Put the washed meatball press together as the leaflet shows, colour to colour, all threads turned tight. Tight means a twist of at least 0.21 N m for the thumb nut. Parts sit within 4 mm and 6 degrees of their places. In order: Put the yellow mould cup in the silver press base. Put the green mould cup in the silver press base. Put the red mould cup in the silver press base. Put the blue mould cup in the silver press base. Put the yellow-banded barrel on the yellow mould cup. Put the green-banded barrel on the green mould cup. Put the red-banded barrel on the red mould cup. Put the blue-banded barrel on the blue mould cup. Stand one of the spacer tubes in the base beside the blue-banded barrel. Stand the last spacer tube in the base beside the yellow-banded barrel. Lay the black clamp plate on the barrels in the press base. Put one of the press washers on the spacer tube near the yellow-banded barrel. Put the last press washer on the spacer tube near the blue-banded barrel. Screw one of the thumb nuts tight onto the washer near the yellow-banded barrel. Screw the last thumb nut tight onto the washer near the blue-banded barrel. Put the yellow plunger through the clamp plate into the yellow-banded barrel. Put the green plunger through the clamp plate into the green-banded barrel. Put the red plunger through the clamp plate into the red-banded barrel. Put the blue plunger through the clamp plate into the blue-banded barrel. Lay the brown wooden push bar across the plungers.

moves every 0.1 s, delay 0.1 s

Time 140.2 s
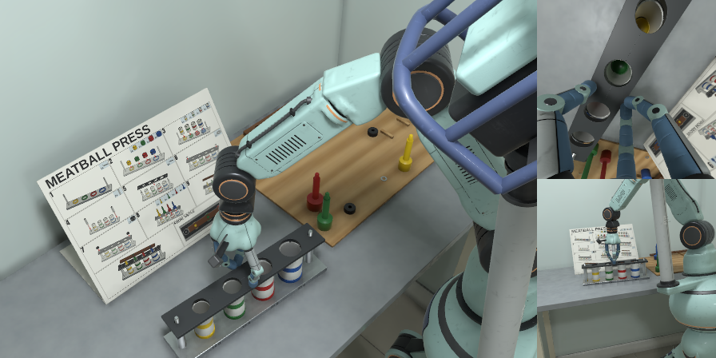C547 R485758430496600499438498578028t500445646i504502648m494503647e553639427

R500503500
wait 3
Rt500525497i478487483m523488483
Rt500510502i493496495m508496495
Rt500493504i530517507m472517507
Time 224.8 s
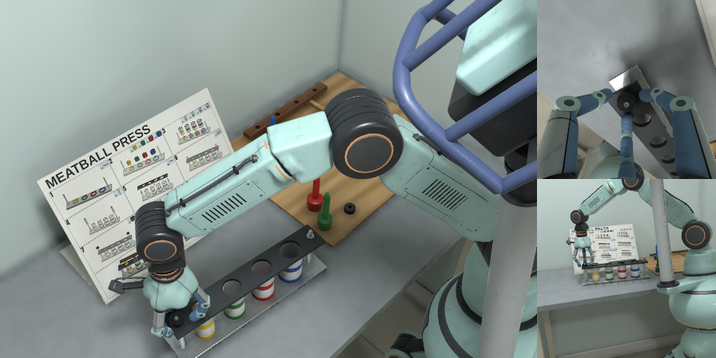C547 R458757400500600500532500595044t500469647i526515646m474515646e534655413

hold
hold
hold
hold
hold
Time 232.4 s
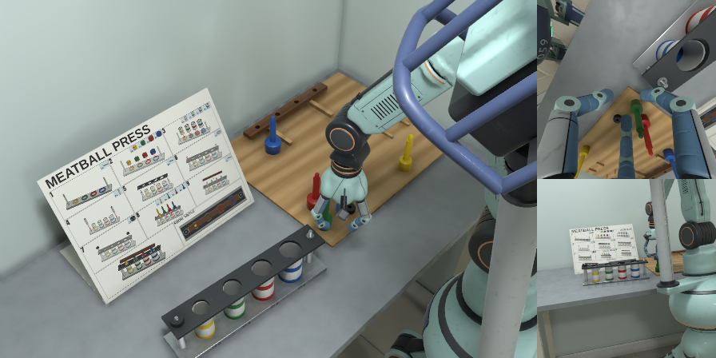C547 R539754457500600499416500554044t500470646i526515647m474515647e587625427

R515513552502472499500
R514515551501474499500
R511522542501478499500
R507528530502483500500
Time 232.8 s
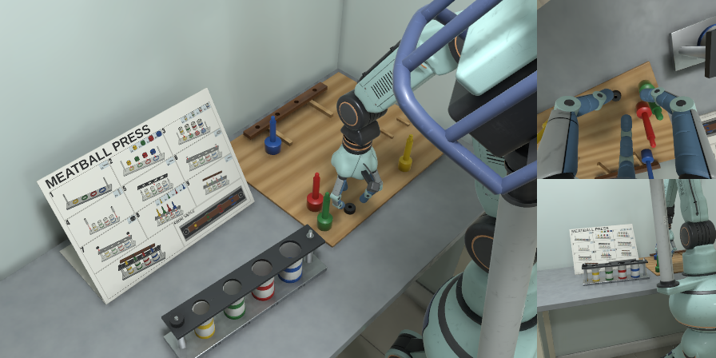C547 R547760481500600499401500511044t500470646i526515647m474515647e579630441

R503526517501491500500
R501520507501497500500
R500511502
R500504500
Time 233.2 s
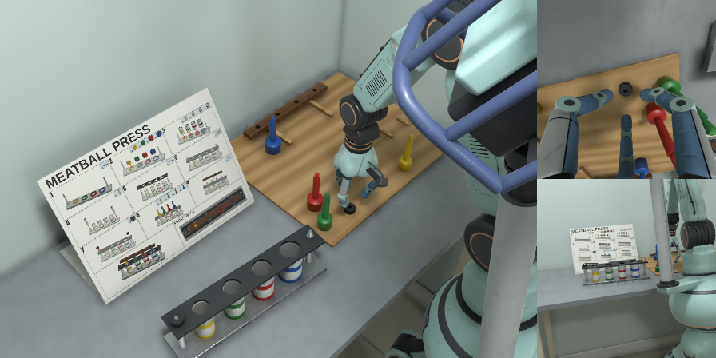C547 R549770487500600499400500499044t500470646i526515647m474515647e574634448

hold
hold
hold
R500507500
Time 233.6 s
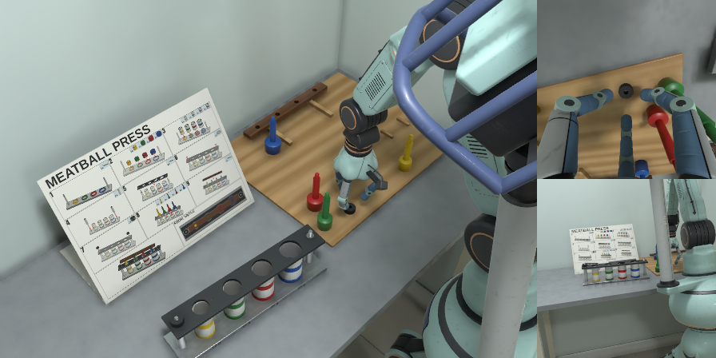C547 R549771487500600500400500499044t500470646i526515647m474515647e574634449

R501514500
R501518500
R500517501
R500513500
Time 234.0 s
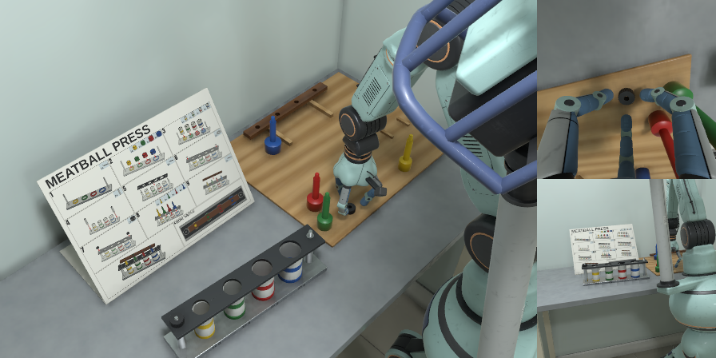C547 R549777487500600500400500499044t500470646i526515647m474515647e571637452

R500509500
R500505500
hold
hold
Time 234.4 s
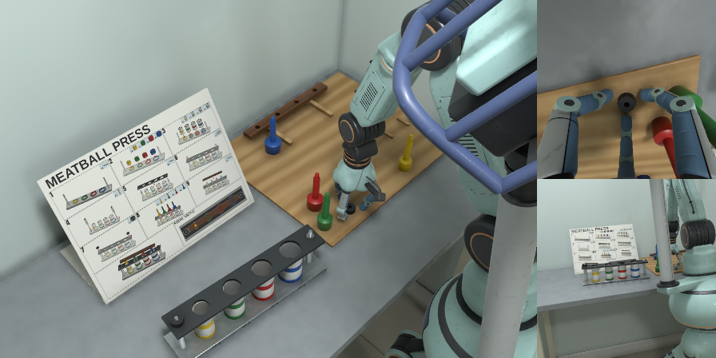C547 R549780487500600500400500499044t500470646i526515647m474515647e569639455

hold
Rt500511500i490494500m511494500
hold
Rt500508500i493496500m507496500
Rt500504498i493496497m507496497
Rt500509496i487492493m513493493
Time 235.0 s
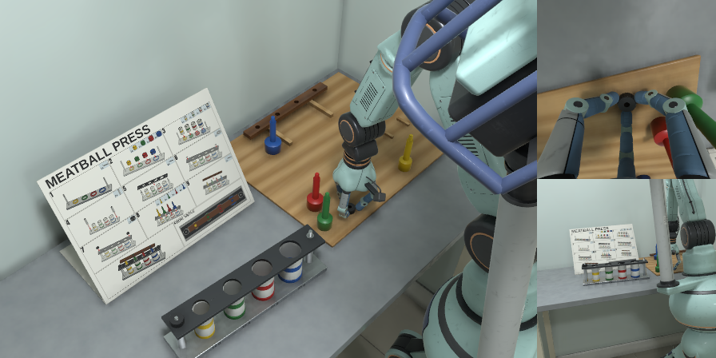C547 R549780487500600500400500499026t500479647i519511647m482510647e569639455

Rt500515492i480488488m520489488
R500494500t500515493
R500485500i482490490
R499474499500498500500
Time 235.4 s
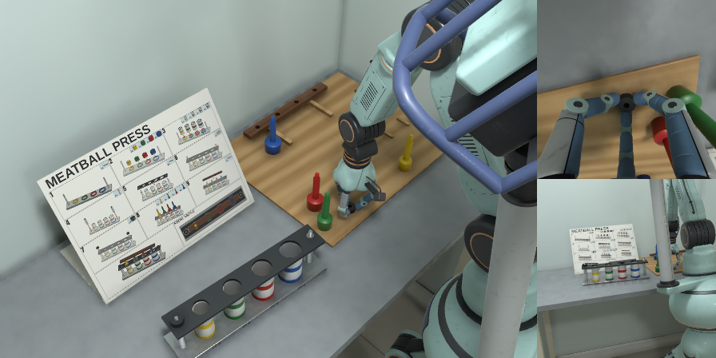C547 R549779487500600500400500499022t500481645i517510646m484509646e570638454

R498464496500493500500i482489490
R496461494500484500500
R495464492500474499500
R493469491500467499500
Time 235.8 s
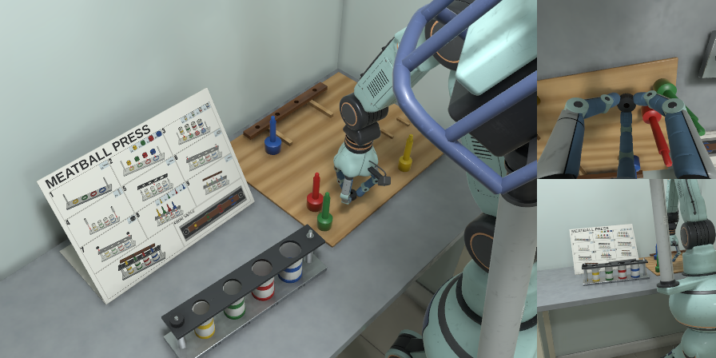C547 R548763485500600500402500481022t500481645i517510646m484509646e579630441

R492474489499465500500
R491478487499464500500
R490481485500465500500
R488484484500464500500
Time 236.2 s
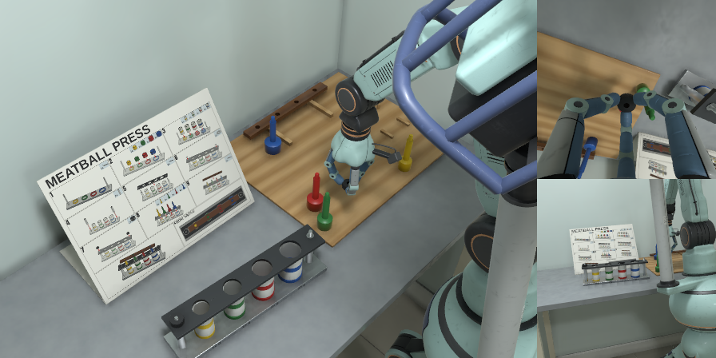C547 R544752480500600500425500434022t500481645i516510646m484509646e584626433

R488487483500465500500
R488488483500465500500
R488489482499465500500
R487491482499465500500
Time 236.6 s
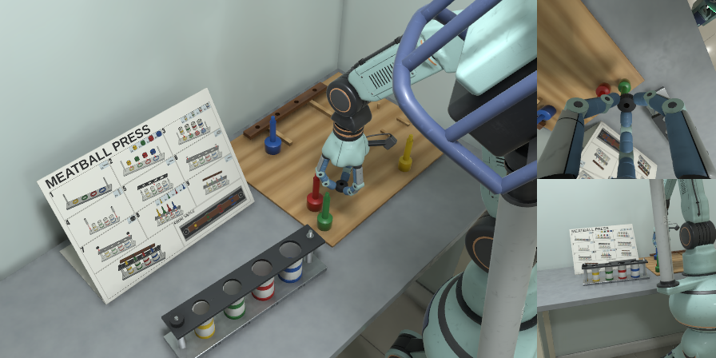C547 R540747474500600501463501407022t500481645i516510646m484509646e586625430

R487493482500465500500
R487494481500465500500
R486494479499465501500
R485496478499465501500
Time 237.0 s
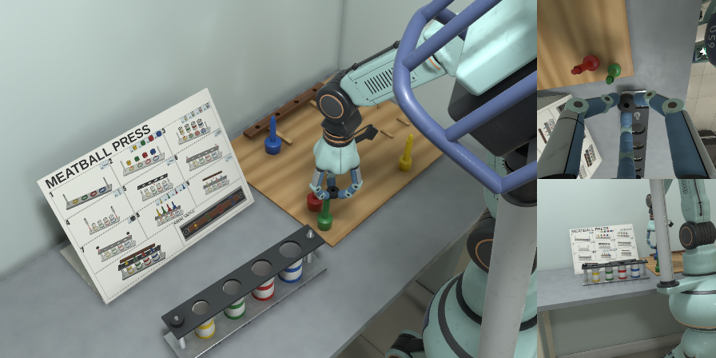C547 R533743464501600501522500403022t500481645i516510646m484509646e588624426

R484499477500465500500
R482501476500465500500
R482503474499466500500i483488490
R486507479499474500500
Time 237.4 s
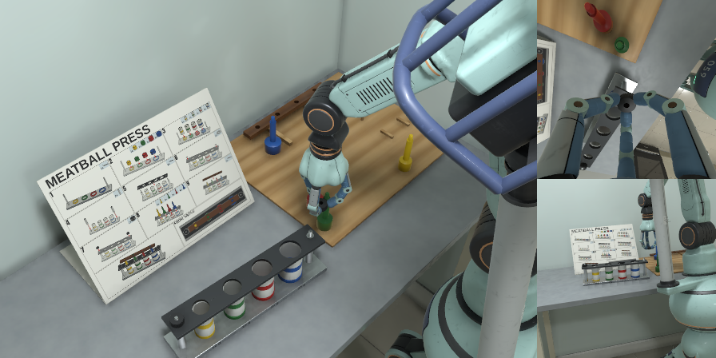C547 R526743454500600501569500427022t500481645i516510646m484509646e586624426

R492513488499485501500
R497512496500495501500
R499506499
hold
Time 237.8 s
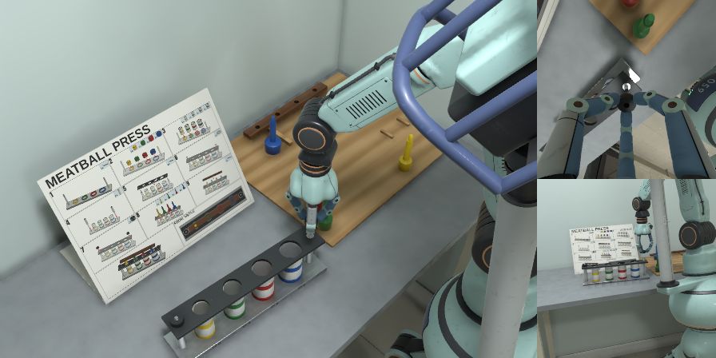C547 R523747449500600500582500442022t500481645i517509646m484509646e583625427

R501500500499500500500
hold
hold
hold
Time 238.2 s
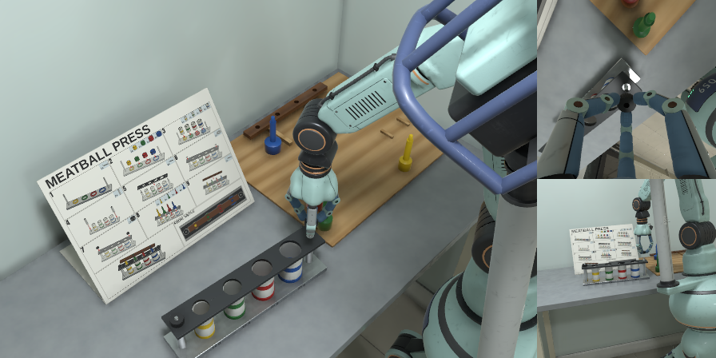C547 R523747449500600500582500442022t500481645i517509646m484509646e583625427

R500507501
R500513502
R501515503
R501513502
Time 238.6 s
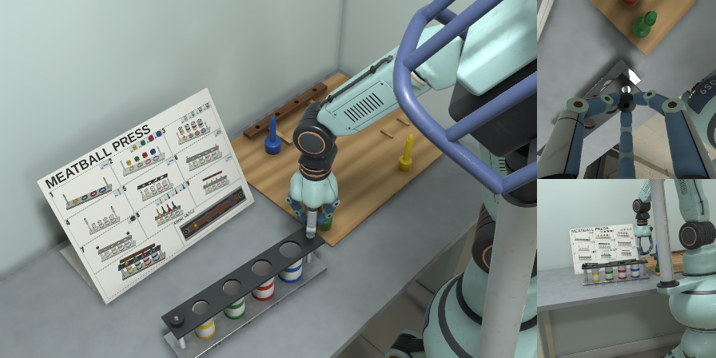C547 R523751450500600500582500442022t500481645i517509646m484509646e580626429

R501508500
R500504499
R500502501
R500501502
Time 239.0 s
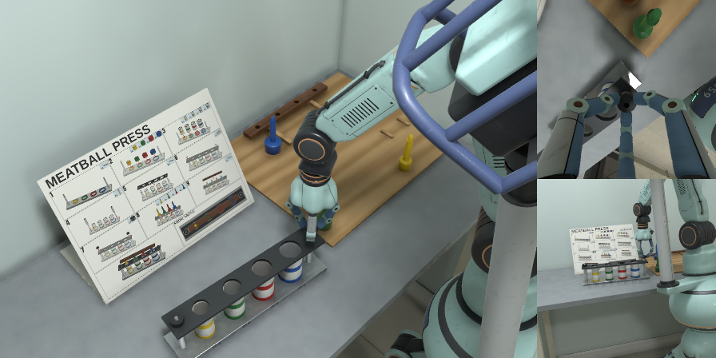C547 R523754450500600500582500442022t500481645i517509646m484509646e578627429

R500501501
R499501499
R500502499
R501501500
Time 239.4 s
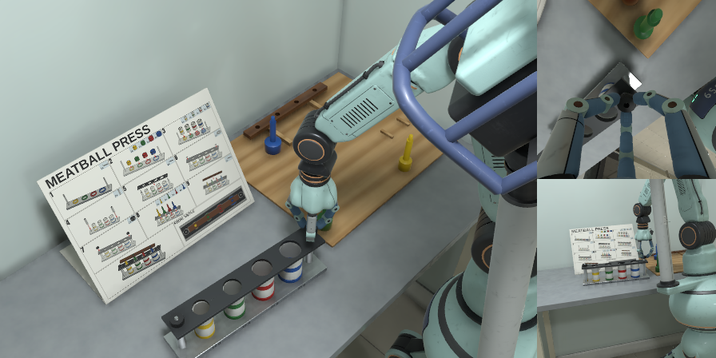C547 R523754450500600500582500442022t500481645i517509646m484509646e578627430

R501501501
hold
R500501500
hold
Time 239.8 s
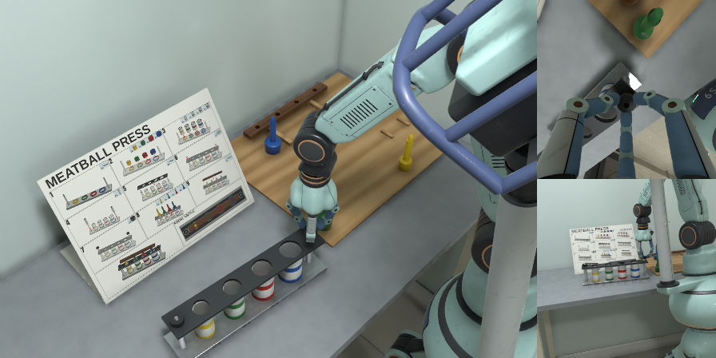C547 R523755450500600500582500442022t500481645i517509646m484509646e577627430

R500500500
hold
hold
R500502500
R500503500
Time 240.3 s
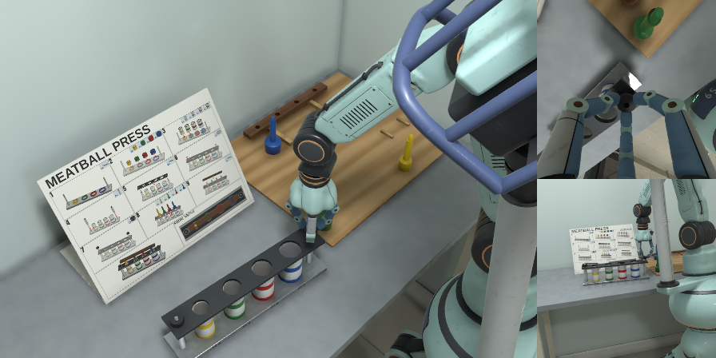C547 R523755450500600500582500442022t500481645i517509646m484509646e577627430

R500504500
R500504500500504500500
R500502500500523500500
R500501501500544500500
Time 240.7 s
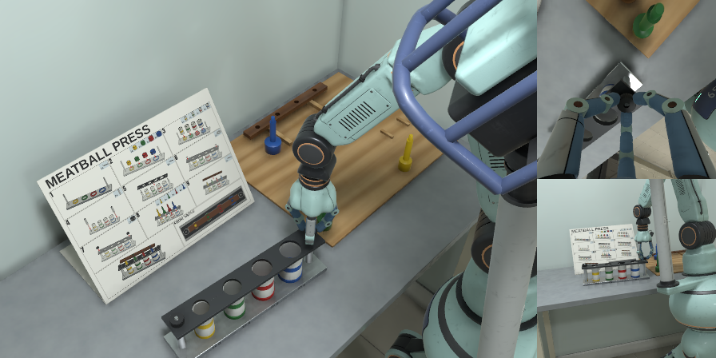C547 R523756450500600500578500437022t500481645i517509646m484509646e576628430

R500501501500554500500
R501501500500556500500
R501501500500557500500
R500501500500555499500
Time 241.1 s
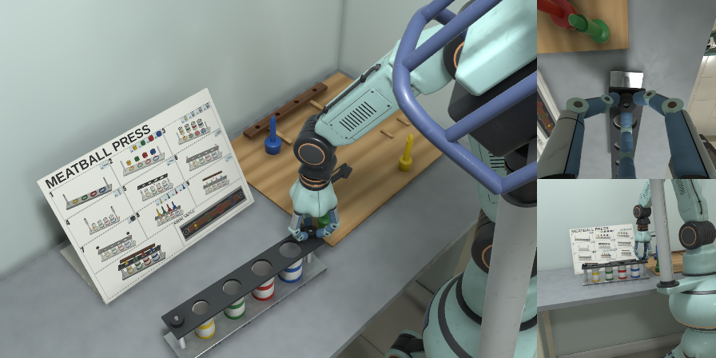C547 R523756450499600500510500401022t500481645i517509645m484509646e576628430

R500501500500556499500
R501501500500556500500
R501501500500556500500m517490490
R501501500499557500500
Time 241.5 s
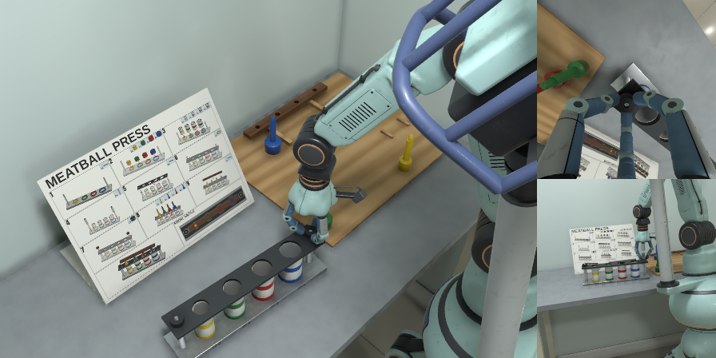C547 R523756450500600501433500426022t500481645i517509646m484509646e576628430

R501501500499556500500
R501501500500555500500
R500501500500556500500
R500501500500556500500
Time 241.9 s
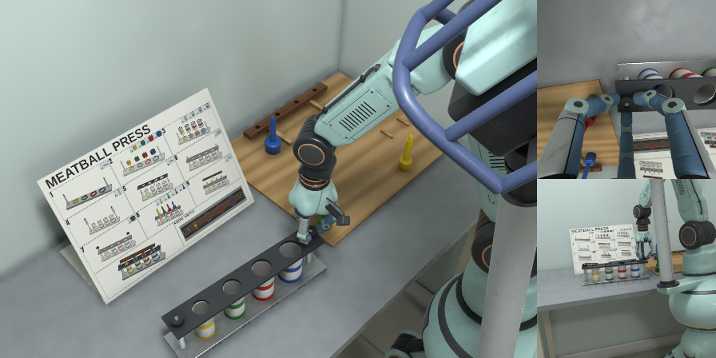C547 R523756450500600500401500510022t500481645i517509646m484509646e576628430

R500501500499556500500
R500501500499555500500
R500501500500556500500
R500501500500556500500
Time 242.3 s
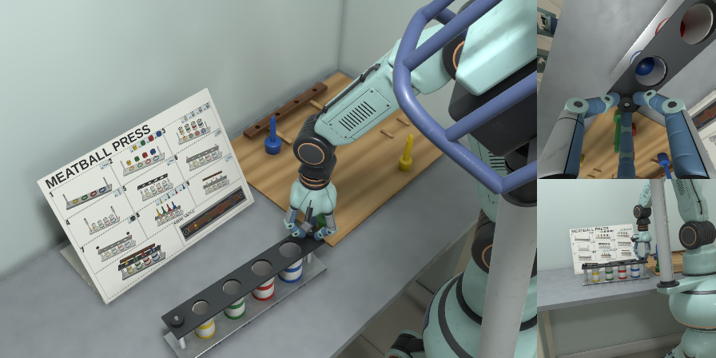C547 R523756450500600500433500574022t500481645i517509646m484509646e576628430

R500501500500555500500
R500501500500556500500
R500501500500556500500
R500501500500555500500
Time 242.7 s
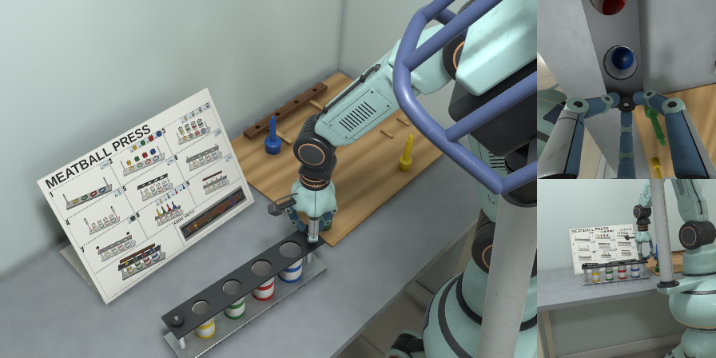C547 R523756450500600500521500598022t500481645i517509646m484509646e576628430

R500501500500555500500
R500501500500555500500
R500501500500556500500
R500501500500556500500t500515493i482490491m516489491
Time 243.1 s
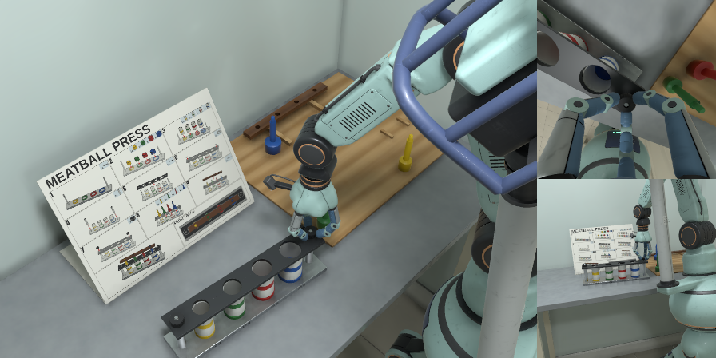C547 R523757450500600500586500551022t500481645i517509646m484509646e576628430

R500501500500556500500
R500501500500552500500
R500501500500533500500
R500501500500512500500
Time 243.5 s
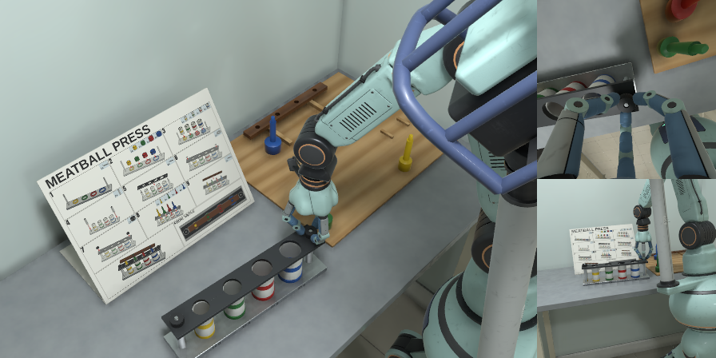C547 R523757450500600500599500487022t500481645i516510646m484508646e576628430

hold
hold
Rt500508497i491494496m509495496
R500501500500495500500t500499500i499500500m501500500
R500501501500475500500t500498500i502501500m498501500
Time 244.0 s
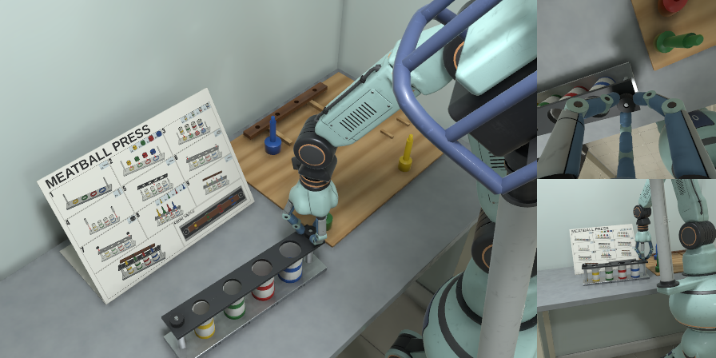C547 R523756450500600500599500485023t500480646i517510646m483508646e576628430

R500501501500454500500t500496500i504502500m497502500
R499501500500445500500t500497500m497502500
R499500500500444500500
R500499500500444500500i502501500m498502500
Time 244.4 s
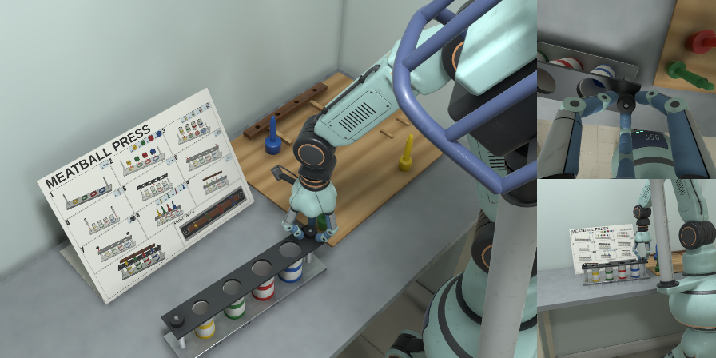C547 R523757450500600500582500557031t500476646i520512646m479510646e576628430

R500499500500445500500t500499500i502501500m498502500
R500500500500444500500t500498500m498502500
R500500500500444500500
R500500500500444500500i501501500m499501500
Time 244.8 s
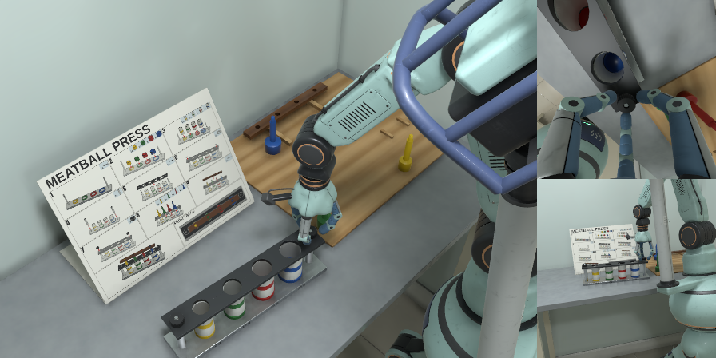C547 R523757450500600500523500597035t500475646i522513646m478512646e576628430

R500500500500444500500
R500500500500444500500
R500500500500444500500
R499500500500444500500
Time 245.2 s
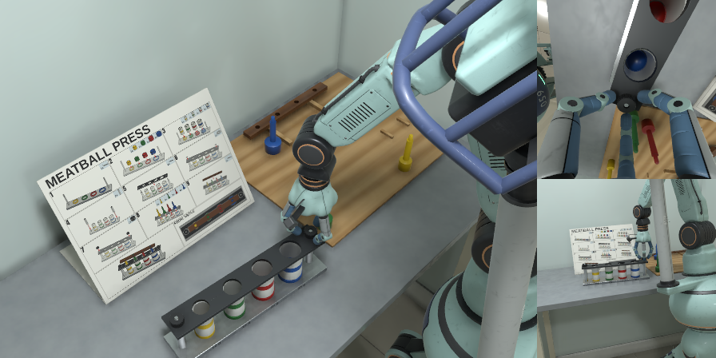C547 R523757450500600500434500575036t500474646i523514646m477513646e576628430

R499500501500444500500
R500500500500444500500
R501500500500444500500
R500500500500444500500
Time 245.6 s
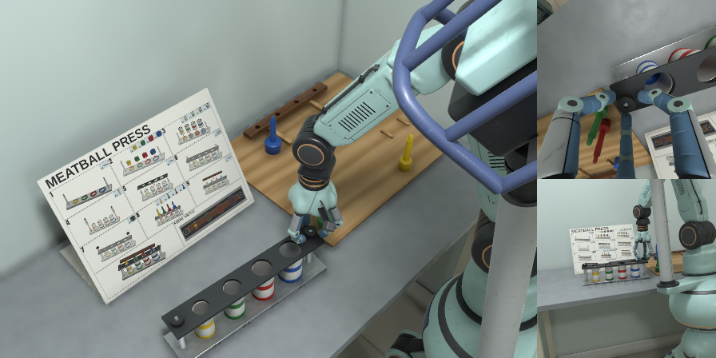C547 R523757450500600500400500502036t500474646i523514646m477513646e576628430

R500500500500444500500
R500500500500444500500
R500500500500445500500
R500500500500445500500
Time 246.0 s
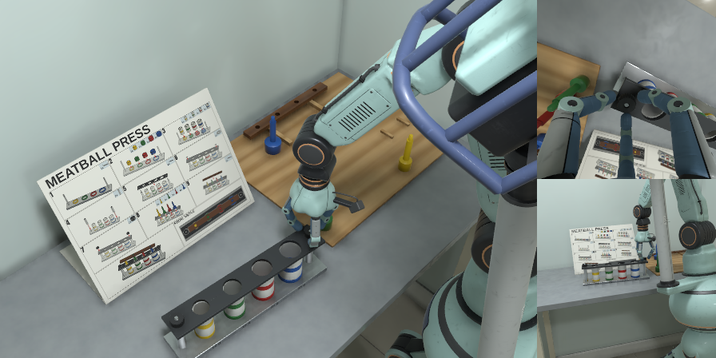C547 R523757450500600500425500434036t500474646i523514646m477513646e576628430

R500500500500444500500
R500500500500444500500
R500500500500445500500
R500500500500444500500
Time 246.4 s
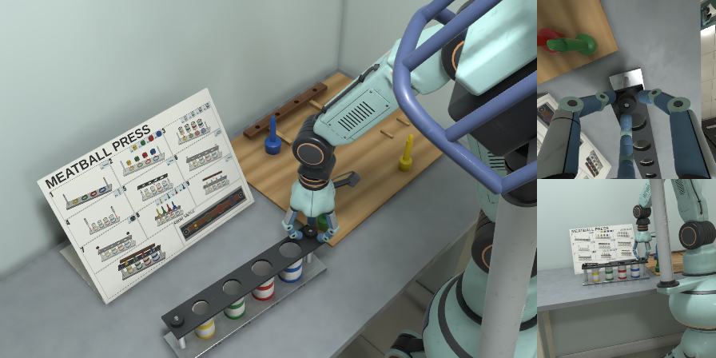C547 R523757450500600500510500400036t500474646i523514646m477513646e576628430

R500500500500444501500
R500500500500443501500
R500500500501448500500
R500500500501467500500
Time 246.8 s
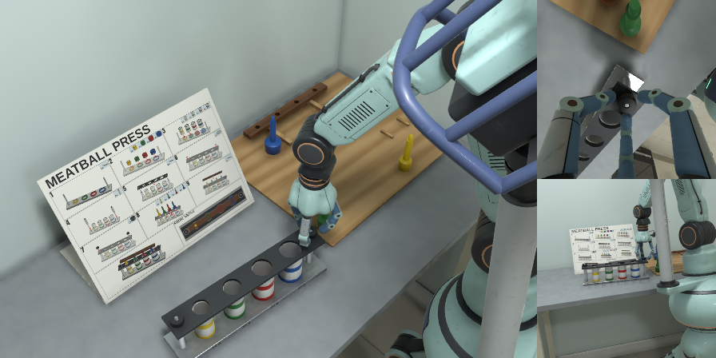C547 R523757450500600500573500432036t500474646i523514646m477513646e576628430

R500500500500488500500
hold
hold
Rt500504500i497498500m504498500
R500500500500501500500t500508500
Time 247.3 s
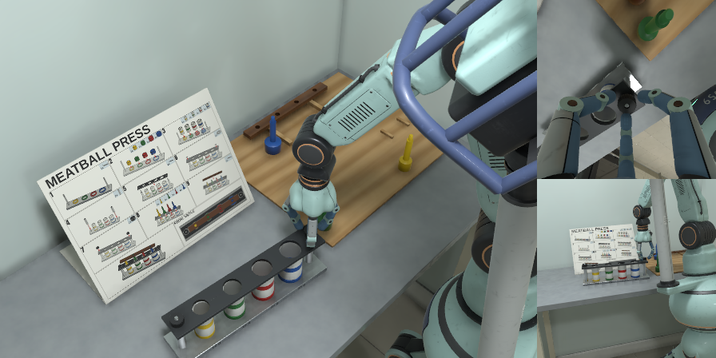C547 R523757450500600500585500447036t500474646i523514646m477513646e576628430

Rt500503500m504498500
R500500500500502500500t500503500i497498500m504498500
R500500500500507500500t500503500i497498500m504498500
R500500500500515500500i497498500m504498500
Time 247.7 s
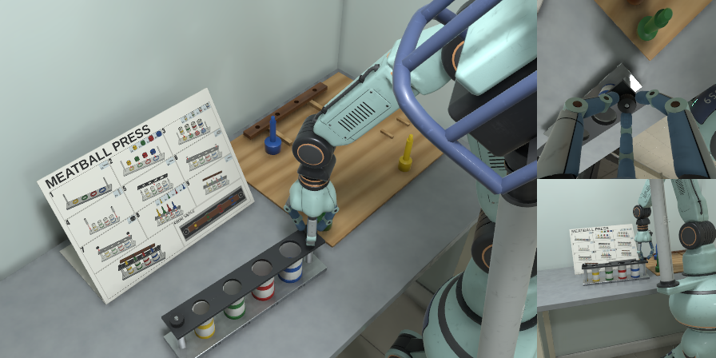C547 R523757450500600500583500445026t500480646i519511646m481510647e576628430

R500500500500533500500t500499500i497498500m499500500
R500501500500549500500t500503498i495497498m506496497
R500501500500556500500t500509496i488494494m512492493
R500500500500559500500t500513494i484493491m516489491
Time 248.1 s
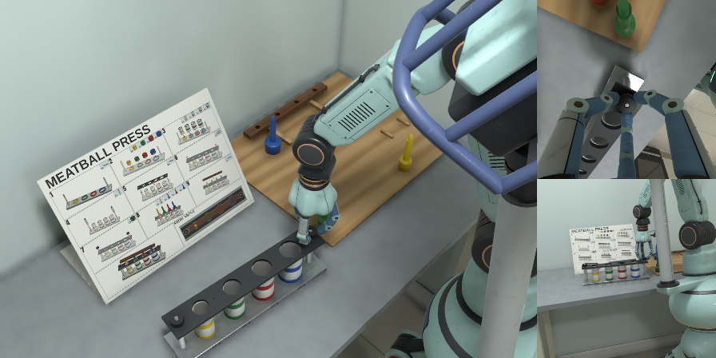C547 R523757450500600500541500409024t500480646i518509646m483511646e576628430

R500500500500559500500t500512495
R500500500500559500500
R500500500500558500500i485493493
R499500500499560500500
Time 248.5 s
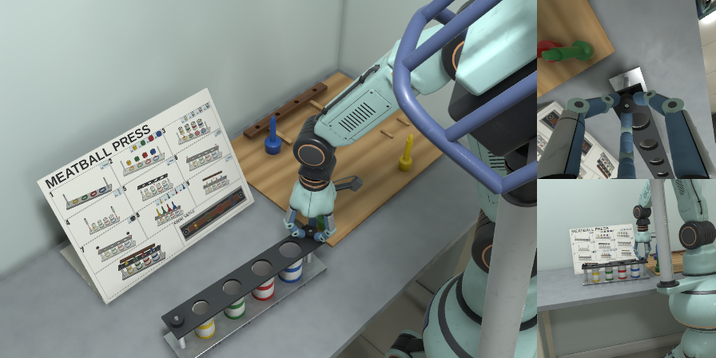C547 R523757450500600500466500406022t500482646i517509646m484510646e576628430

R499500500499560500500
R500500500500560500500
R500500500500559500500
R499500500500559500500
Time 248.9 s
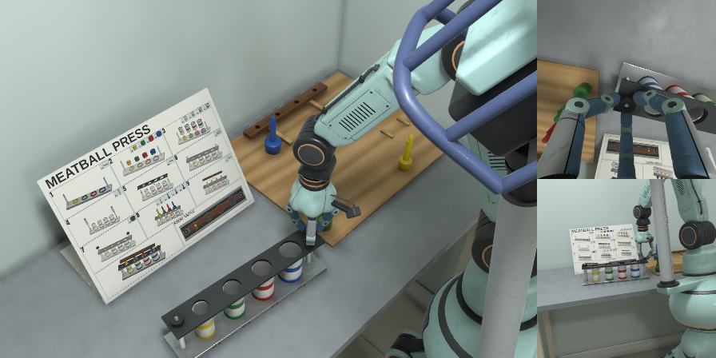C547 R523757450500600500402500478022t500481646i517509646m484509646e576628430

R499500500500560500500
R499500500500560500500
R500500500499559500500
R500500501499560500500
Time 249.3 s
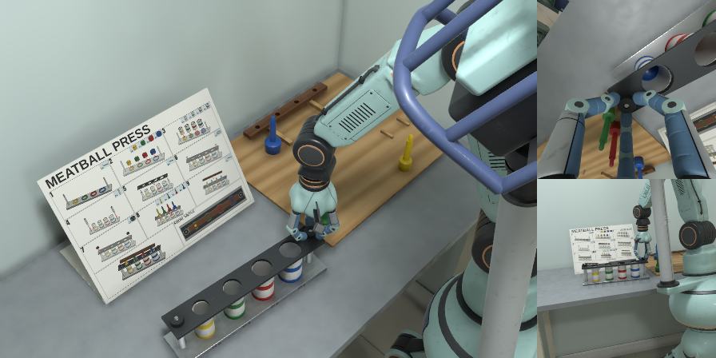C547 R523757450500600500415500553022t500481646i517509646m483509646e576628430

R500500501500558500500
R499500500500559500500
R499500500500559500500
R500500501500560500500
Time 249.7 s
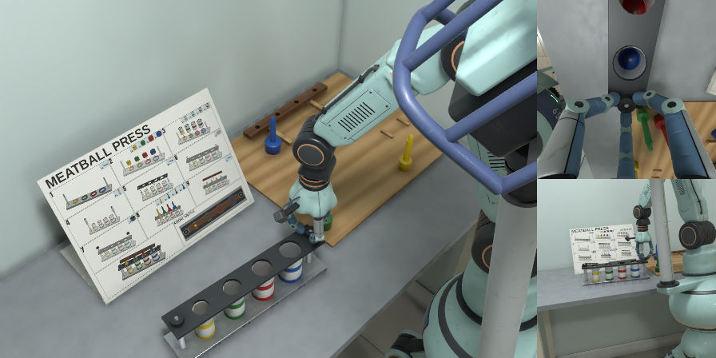C547 R523757450500600500499500600022t500481646i516509646m483509646e576628430

R500500500500559500500
R500500500500560500500
R500500500500559500500
R500500500500559499500
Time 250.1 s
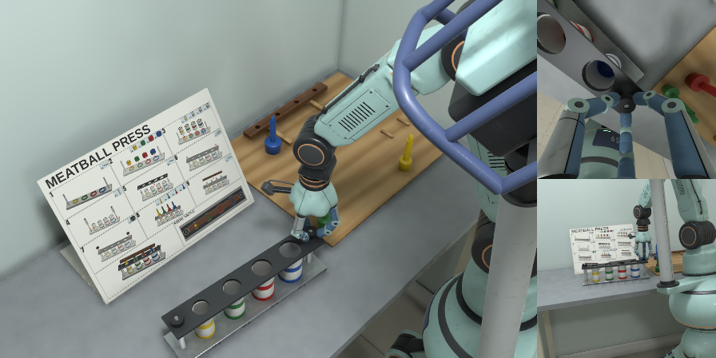C547 R523757450500600500578500563022t500481646i516509646m483509646e576628430

R500500500500559499500
R500500500500556500500
R500500500500535500500
R500500500500513500500
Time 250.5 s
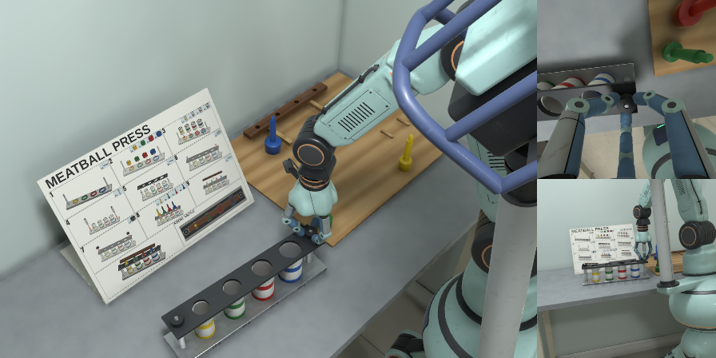C547 R523757450500600500599500487022t500481646i516509646m483509646e576628430

Rt500510495i488495494m512492494
Rt500508496i491496495m509493495
Rt500506498i493497497m507495497
R500500500500499500500t500502499i497499499m503498499
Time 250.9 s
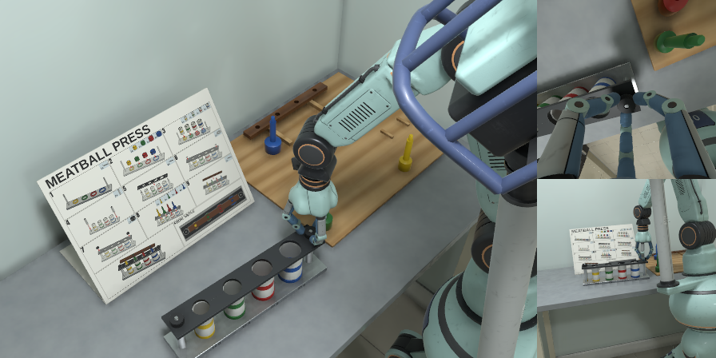C547 R523757450500600500598500482023t500481646i517510646m483509646e576628430

R500500500500494500500t500499500i501500500m499500500
R500500500500475500500t500497500i502501500m498501500
R500500500500455500500t500495500i504502500m496503500
R500500500501446500500t500494500i505502500m496504500
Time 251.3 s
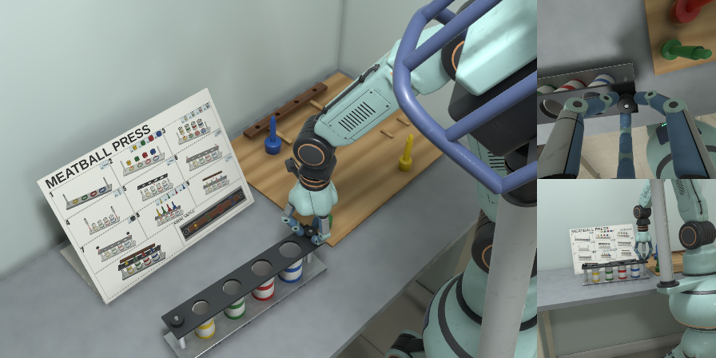C547 R523757450500600500600500507027t500479646i518511646m481510647e576628430

R500500500501444500500
R500500500500444500500
R500500500500444500500
R500500500500444500500
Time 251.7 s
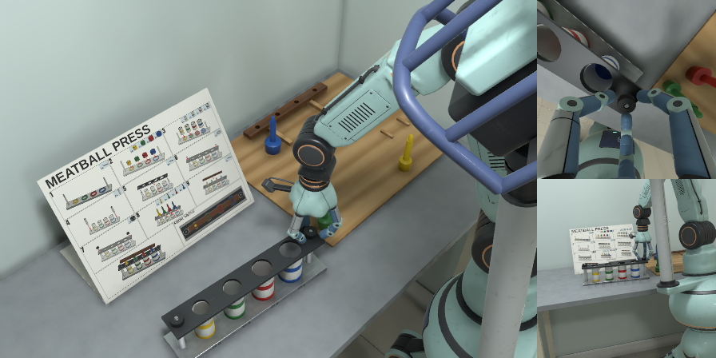C547 R523757450500600500552500585037t500473646i523513646m477513647e576628430

R500500500500444500500
R500500500500445500500
R500500500500445500500
R500500500500444500500
